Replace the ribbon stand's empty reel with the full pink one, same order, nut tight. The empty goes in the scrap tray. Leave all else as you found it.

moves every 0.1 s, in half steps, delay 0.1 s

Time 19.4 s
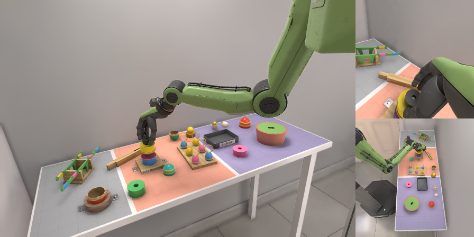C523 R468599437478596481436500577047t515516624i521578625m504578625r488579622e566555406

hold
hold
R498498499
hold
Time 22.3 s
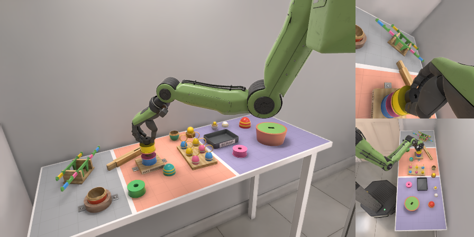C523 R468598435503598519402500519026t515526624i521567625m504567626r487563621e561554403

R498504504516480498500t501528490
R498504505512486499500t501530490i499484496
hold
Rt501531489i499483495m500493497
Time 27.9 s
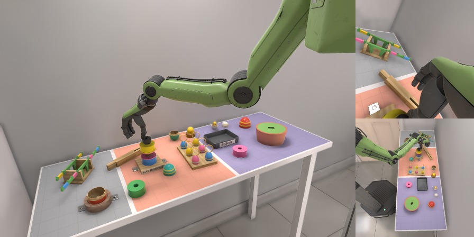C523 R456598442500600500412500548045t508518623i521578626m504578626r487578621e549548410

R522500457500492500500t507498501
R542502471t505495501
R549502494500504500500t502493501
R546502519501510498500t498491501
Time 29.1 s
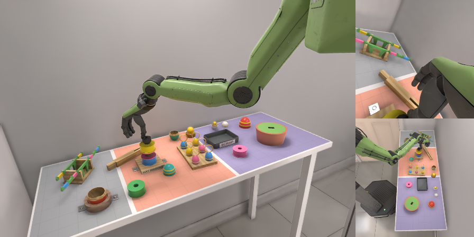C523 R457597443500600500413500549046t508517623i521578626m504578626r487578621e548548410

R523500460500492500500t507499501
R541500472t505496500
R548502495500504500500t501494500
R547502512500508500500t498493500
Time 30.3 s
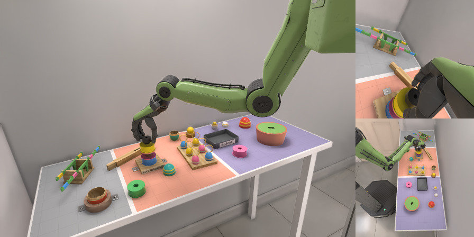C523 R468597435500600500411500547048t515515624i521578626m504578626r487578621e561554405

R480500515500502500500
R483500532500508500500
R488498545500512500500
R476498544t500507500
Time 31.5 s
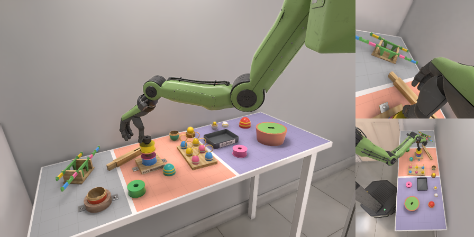C523 R458597436499600500410500543043t519520624i521578626m504578626r487578621e550550406

R545502512501508498500t495495500
R539500511t493497500
R529500500500502500500t493502500
R517500492t497502500
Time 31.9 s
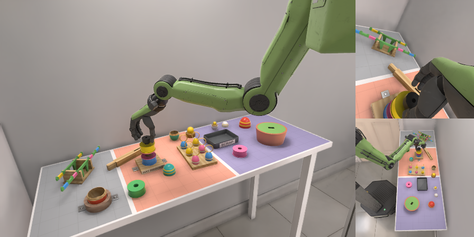C523 R467597436500600500412500547050t514513625i521578626m504578626r487578621e558553406

R505500494t501502500
R500500496
Rt502501500
Rt501504500i500495500m500495500r500496500
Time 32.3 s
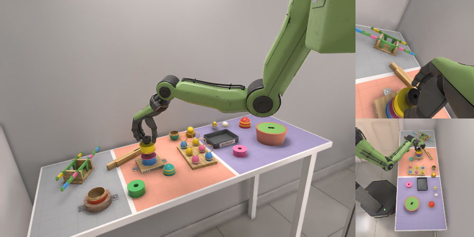C523 R468597435500600500412500547048t514515625i521578626m504578626r487578621e561554405

Rt501512500i500487500m500488500r500489500
Rt500512500m500488500r500489500
Rt500505499i499497499m500498499
Rt501509498i499496499m500499499r500496500
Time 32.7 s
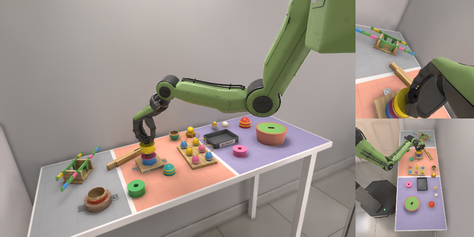C523 R468597435500600500412500547029t515523625i521568626m504568626r487569621e561554405

Rt501514496i499493498m500497498
Rt501511497i500494498m500497499
Rt500509498r500498500
R497496501i500494499
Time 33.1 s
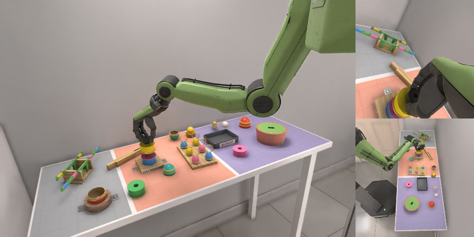C523 R468597435500600500412500547028t515525624i521568625m504569625r487565621e561554405

R499488502
R500482500i500495499
R500476500
R500474500500502500500
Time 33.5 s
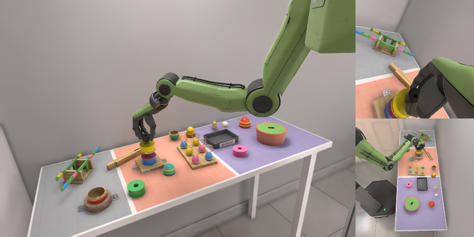C523 R468594435500600500412500547028t515525624i521567625m504569625r487563621e561554405

R500478500
R500486500
hold
hold
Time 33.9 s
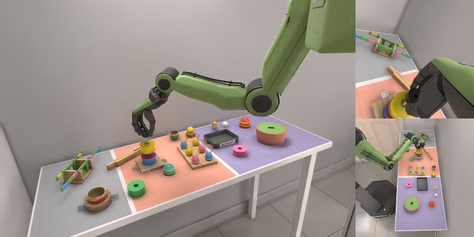C523 R468590435500600500412500548028t515525624i521568625m504569625r487563621e560554406

hold
R494492489500496500500
R487484475500490500500
R473488448500480500500
R459500426500472500500
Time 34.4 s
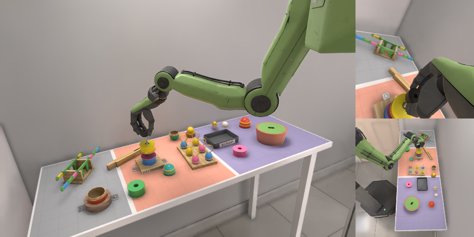C523 R467589434500600500411500546028t515525624i521568625m504569625r487563621e559554405

R454522418500470500500
R459542425500472500500
R474564446500482500500
R485578469500492500500t502511498i499493499m500496499
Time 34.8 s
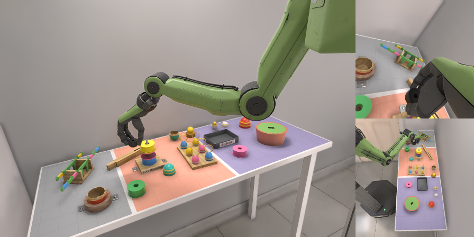C523 R458593418500600500403500526028t515525624i521568625m504569625r487563621e552553395

R494586489t502513497
R497586497i500492498m501495499
R501582498t501514497i500491498r500499500
R501570498
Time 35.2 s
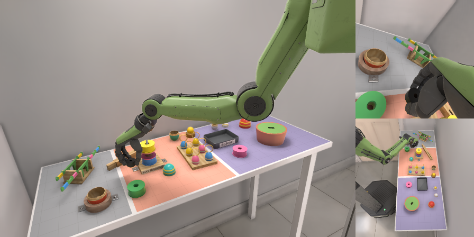C523 R456607414500600500403501522027t515526624i521568626m503569625r487563621e550552394

R500548500m500494498
R502528501
R502512501t500509498i499493498m500495498
R500506500m500496499
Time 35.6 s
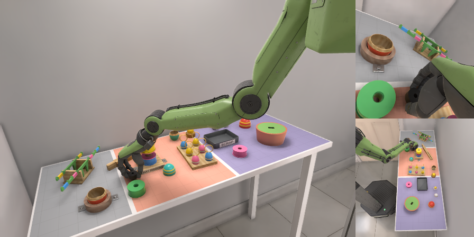C523 R456621414500600500403500523027t515526624i521568626m504568625r487562621e548551394

hold
Ri500494499
R500500500
hold
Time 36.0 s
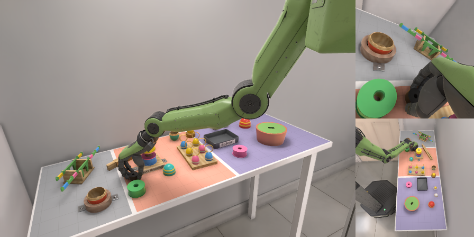C523 R456622414500600500403500523027t515525624i521567625m504568625r487562621e548551395

Rt500507499i500495499m500497499
Rt500502500i500498500m500499500
Rt500499500i500501500m500501500r500501500
Rt500498500i500503500m500502500r500503500
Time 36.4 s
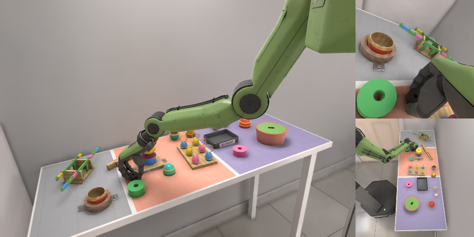C523 R456622414500600500403500523028t515524625i521567626m504568625r487562621e548551395

Rt500497500i500504500m500504500r500504500
Rt500496500i500504500m500505500r500505500
Rt500490500i500511500m500511500r500513500
Rt500483500i500518500m500518500r500521501
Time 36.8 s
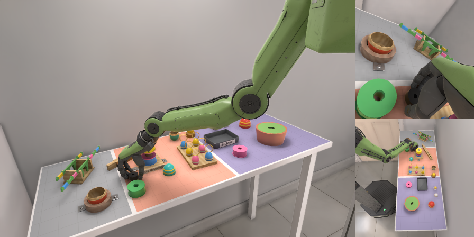C523 R456622414500600500403500523038t515520625i521573626m504574625r487568621e548551395

Rm500514500r500519500
Rr500512500
hold
hold
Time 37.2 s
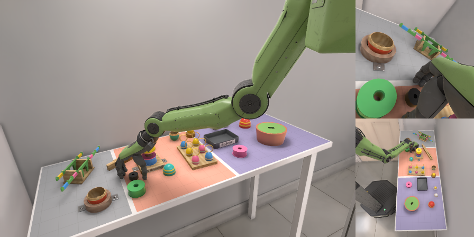C523 R456622414500600500403500523070t515504625i521589626m503590625r487590622e548551395

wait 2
R500498500
R500490500
R500478500
R500454500
R501430498500500500500
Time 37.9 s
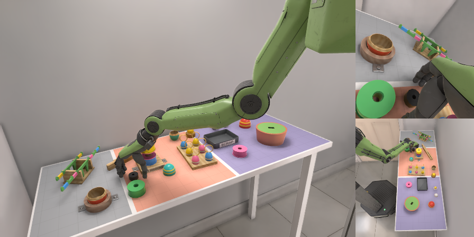C523 R456620415500600500403500523070t515504625i521589626m503590625r487590622e549551394

R500410500500498500500
R501402503503496499500
R508410512510488498500
R514426522517482497500
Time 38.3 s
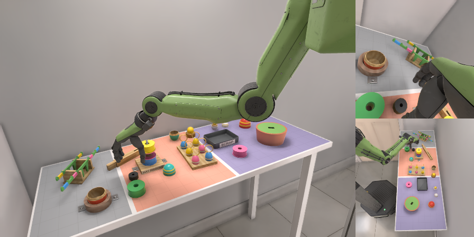C523 R456602415500600501402500521070t515504625i521589626m503590625r487590622e551553393

R519450531523478497500
R520470533526476496500
R524486535528476497500
R522492534529476500500
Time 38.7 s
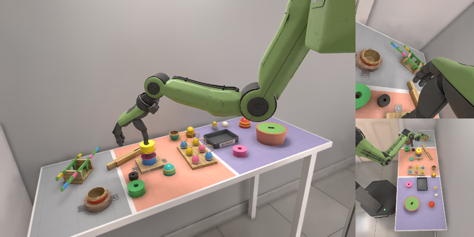C523 R460591421501599516400500507070t515504625i521590626m503590625r487590622e554553395

R524498535528478502500
R524500535528478502500
R526512536530478502500
R524526535529480504500
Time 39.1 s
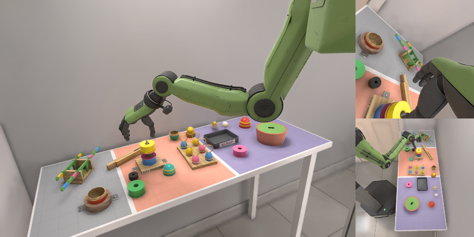C523 R465590429496594535401500490070t515504625i521590626m503590625r487590622e560555398

R519552526521488503500
R509566513510494502500
R502558505
R499538502
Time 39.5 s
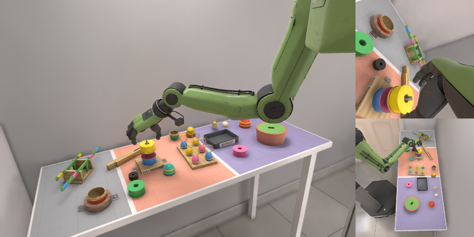C523 R468597434490588547402500480070t515504625i521590626m503590625r487590622e566557399

R500522500500500500500
R501512498
R501506498
hold
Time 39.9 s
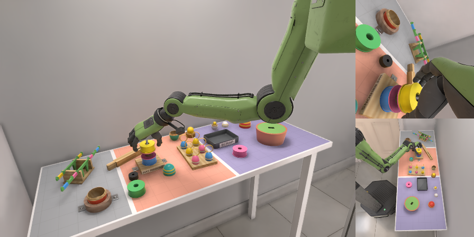C523 R468604435490587548402500479070t515504625i521590626m503590625r487590622e566557399

hold
hold
Rt500507500i500494500m501492500r500492500
Rt500511500i500491500m501488500r500488500
Rt500511500i500491500m500488500r500488500
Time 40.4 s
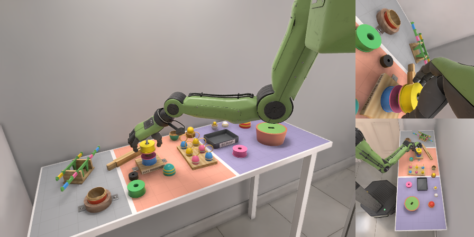C523 R468605435490587548402500479067t515505625i521588626m504588626r487588622e566557399

Rt500508500i500491500m500495500r500495500
Rt500498500i500495500m500497500r500497500
Rt500500499i499499499r500495500
Rt501507499i499497499m500497499
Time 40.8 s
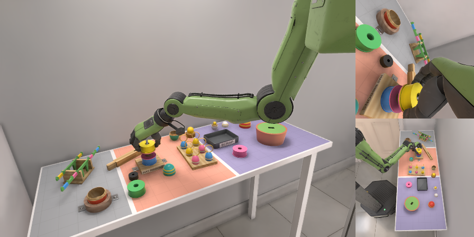C523 R468605435490587548402500479049t515513625i522578626m504578626r487577622e566557399

Rt501515498i500495499m500497499
R500494500t501515498i500494499
R500486500t501515498i500491499m500494499r500498500
R500474500t500514498m500493499
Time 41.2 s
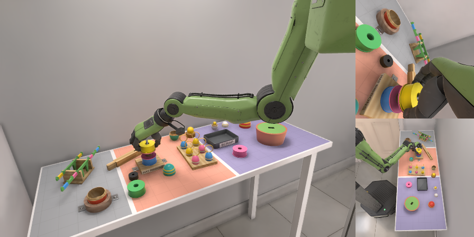C523 R468605435490587548402500479047t515515624i521578625m504577625r487573622e566557399

R500460500
R504442495
R511424490r500497499
R531434470500496500500
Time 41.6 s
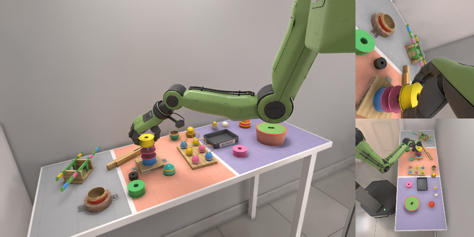C523 R469596434490587548402500479046t515515624i521577625m504576626r487572622e567557399

R555464446500490500500
R576492429500486500500
R583504423500486500500
R580514424500486500500
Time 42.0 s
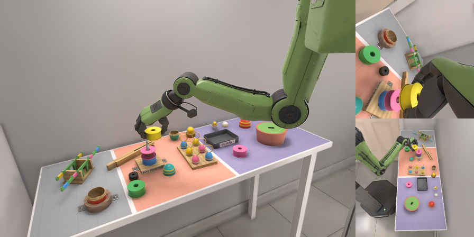C523 R478588424487587548403500474046t515515624i521577625m504576626r487571621e576559392

R574526428500488500500
R559544441500490500500
R540568459
R523586478
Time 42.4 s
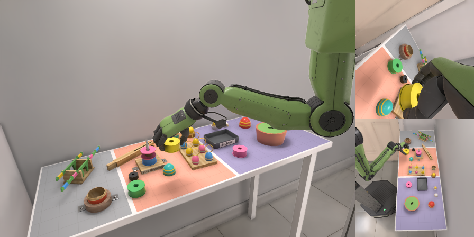C523 R494593410482587546406499465046t515515624i521577625m504576626r487571621e593559378

R509592491499500497500
R502590496
R498584499500502500500
R501568498t499515498r501499500
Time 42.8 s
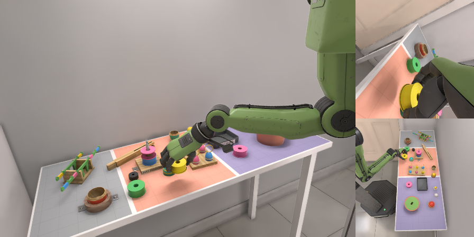C523 R496611407483587546406500465046t515515624i521577625m504576626r487571621e596558376

R501542498
R498522499
R498510499
R498506499
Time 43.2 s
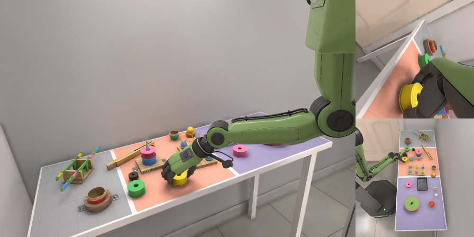C523 R497621407483587546406500466046t515515624i521577625m504576626r488571622e594559377

R500502500
hold
hold
hold
Rt499511499i500494500m500495499
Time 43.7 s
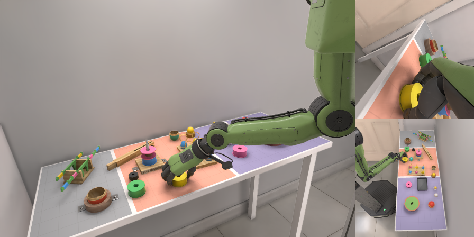C523 R496622407483587546406500466046t515515624i521577625m504576626r488571622e594559377

Rt500504500i500498500m500498500r500499500
R500500500t500499500i500501500m500501500r500501500
Rt500498500i500502500m500502500r500503500
Rt500498500i500504500m500504500r500504500
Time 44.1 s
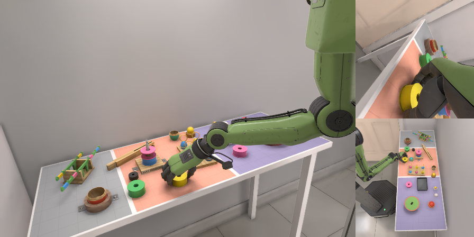C523 R497622407483587546406500466049t514513624i521577626m504577626r488572622e594559377

Rt500497500i500505500m500505500r500505500
Rt500491500i500513500m500512500r500516500
Ri500513500r500515500
Rt501495500i500511499
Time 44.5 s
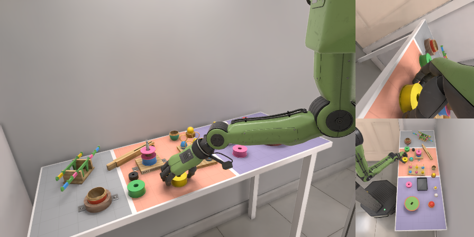C523 R496622407483587546406500466066t514506625i521588626m504587626r488584622e594559377

Ri500501500
Ri500497500
hold
R500498500
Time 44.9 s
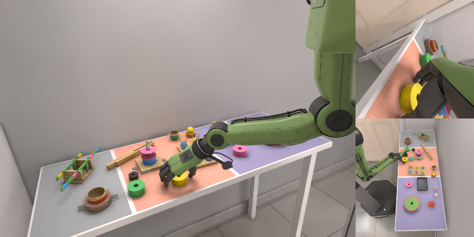C523 R496622407483587546406500466072t515503624i521591626m504590626r488590622e594559377

R500490500m500499500
R500478500
R501450498
R500426500
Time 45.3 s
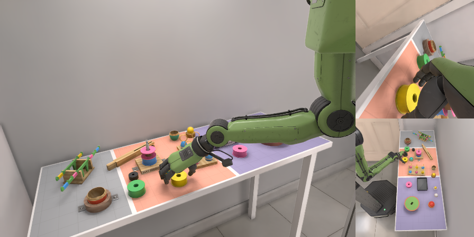C523 R496620407483587546406500466071t515503624i521590625m504590626r488590622e594558377

R499406502500500500500
R495398506498500499500
R480406520493508497500
R462422536485518495500
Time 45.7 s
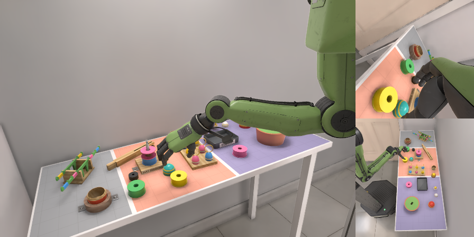C523 R496599408483588545406500466071t515503624i521590625m504590626r488590622e596558376

R453452545481526494500
R453476547480530495500
R456490544480532495500
R459492543481532498500
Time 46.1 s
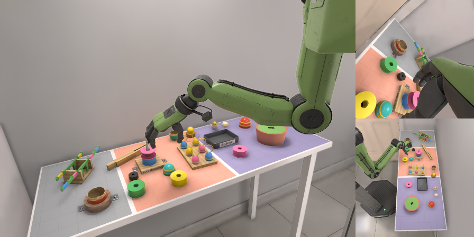C523 R487591416494594535401500484071t515503624i521590625m504590626r488590622e583560386

R459494543483532499500
R456496544482532501500
R456496544482532501500
R459496543484532502500
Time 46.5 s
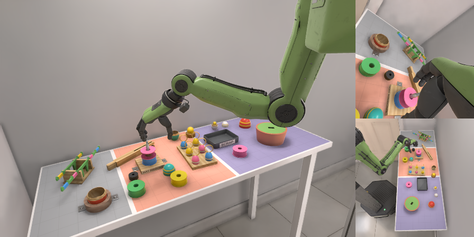C523 R480590423501597524400500504071t515503624i521590625m504590626r488590622e572558395

R461498542483534503500
R462506540485532504500
R467528535487526505500
R474552528489520504500
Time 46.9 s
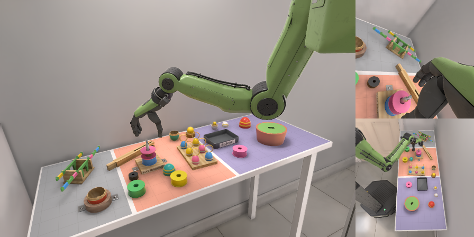C523 R470591432503599510405500530071t515503624i521590625m504590626r488590622e563555403

R488572517
R498574505
R503562499
R501542498
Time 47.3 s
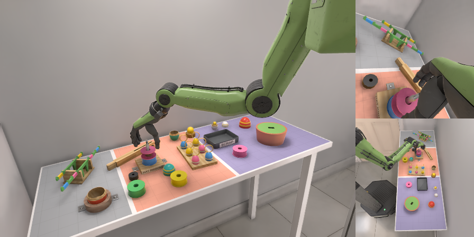C523 R468605435503600506407501536071t515503624i521590625m504590626r488590622e560554404

R500524500502498501500
R500512500
R500506500
hold
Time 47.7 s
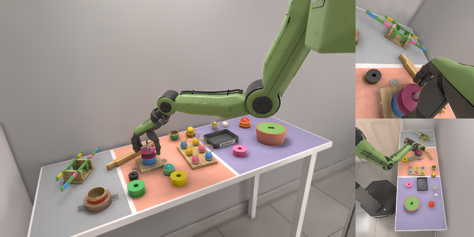C523 R468610435502600507406500535071t515503624i521590625m504590626r488590622e560554404

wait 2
Rt500508500i500492500m500492500r500492500
Rt500512500i500488500m500488500r500489500
Rt500511500i500489500m500493500r500490500
Rt500503500i500495500m500495500
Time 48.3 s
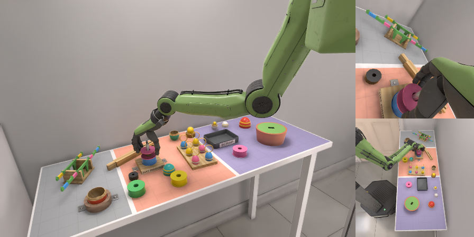C523 R468610435502600507406500535057t515510625i521583626m504582626r488583622e560554404

Rt500503500i500498500
Rt500502500i500498500r500494500
Rt500506499i500496499m500498499
Rt500510499i500494499m500497499
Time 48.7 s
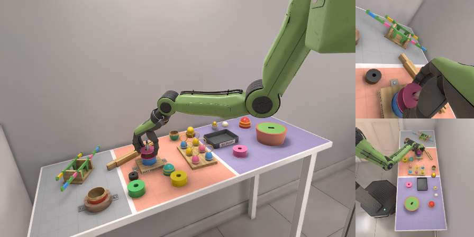C523 R468610435502600507406500535048t515514625i521578626m504578626r488577622e560554404

R500494500t500509499m500498499
R500484500i500494500m500496500r500497500
R500470500500502500500t500505500i500496500m500497500
R500458500t500504500i500497500
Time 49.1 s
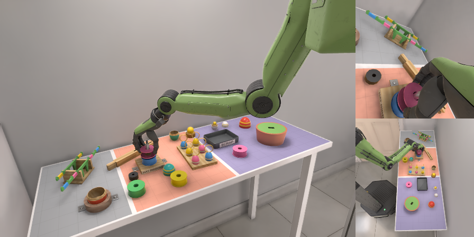C523 R468608435502600507406500535044t515517624i521575625m504576625r488572622e560554404

R500448500500502500500t500503500i499498500m500499500
R500444500500502500500t500502500i499499500
R504436502500504500500
R509424504500506500500t500502500
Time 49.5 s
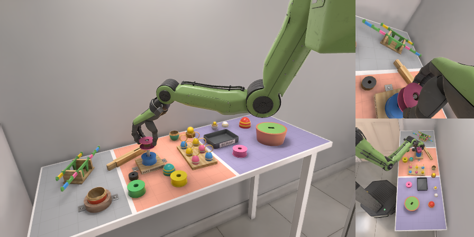C523 R468598435502600506407500537045t515515625i521576625m504576625r488571622e560554404

R533434515500512500500t500501500i500499500
R567462532498522499500m501500500
R594490545498530499500
R602502550500534500500
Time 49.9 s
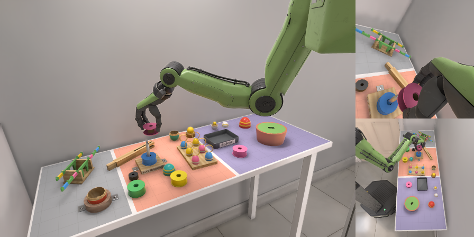C523 R473586437503600506410500543046t515514625i521576626m504575625r488571622e565555408

R599508549500532500500
R591510546501530498500
R574508535501526498500m499500500
R550504525501518498500
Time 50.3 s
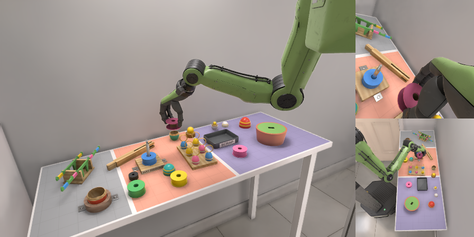C523 R495587448504600505423500564046t515514625i521576626m505576626r488571622e584554417

R527502514500510500500
R510500507
hold
R500500500501500498500
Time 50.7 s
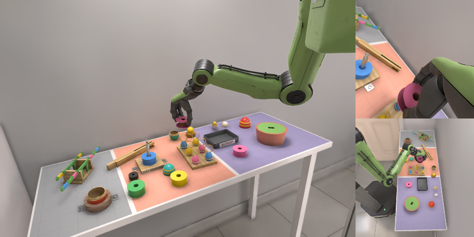C523 R503588451504600505430500571046t515514625i521576626m504576626r488571622e590552421

hold
hold
B500500495
B500500483
